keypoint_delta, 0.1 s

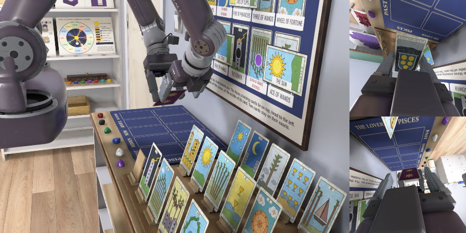R 20 271 934, -26 75 61, -92 1 -40, 87. L -10 296 1002, 24 79 -56, 91 1 40, 70. Base. Camera 481, 1 34 94, 100 -2 0

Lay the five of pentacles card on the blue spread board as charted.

R500494493502500500503503499 L496495506498499499505504505 B500500500
